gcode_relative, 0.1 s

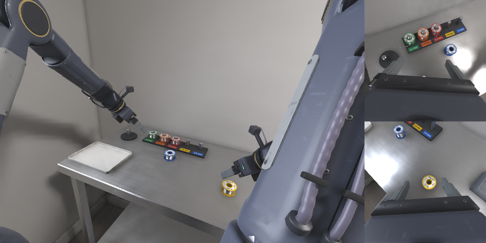R 502 -236 110, 47 42 -78, 66 -76 -1, 85. L 637 204 146, 53 -36 -77, -56 -83 0, 110. Camera 5 -155 468, 90 21 -38, 26 -96 8

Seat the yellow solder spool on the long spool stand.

T1 G91 G1 X2.2 Y-0.8 Z-5.7 A-0.7 B0.4 C-0.2 S85.0
